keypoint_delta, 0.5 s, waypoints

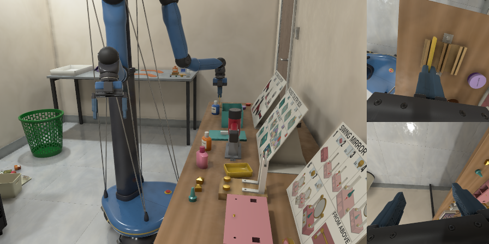R -270 324 1066, 5 90 -43, 99 2 14, 94. L 247 495 2077, 1 100 0, 99 -1 -17, 2. Base. Camera 1336, 0 31 95, 100 1 0

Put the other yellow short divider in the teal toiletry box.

R500500500 L493457428520497511529500500 B500500500
